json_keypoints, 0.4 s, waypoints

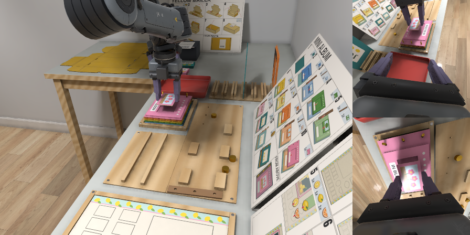R 242 -144 72, 0 0 -100, 77 -64 0, 53. L 325 57 107, -14 -82 -55, -82 41 -40, 94. Base. Camera -50 -876 463, 34 79 -52, 90 -43 -5
{"right": {"points": [242.4, -143.4, 191.8, 213.7, -120.2, 71.8, 270.1, -167.1, 71.7]}, "left": {"points": [340.9, 155.9, 173.3, 277.9, 80.6, 83.8, 371.3, 34.2, 129.8]}, "base": [0.0, 0.0, 0.000]}

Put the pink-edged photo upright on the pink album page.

{"right": {"points": [243.4, -140.5, 176.5, 215.6, -118.4, 56.6, 269.8, -163.5, 56.4]}, "left": {"points": [340.9, 155.7, 173.4, 277.9, 80.4, 83.9, 371.3, 34.0, 129.9]}, "base": [0.0, -0.1, 0.000]}
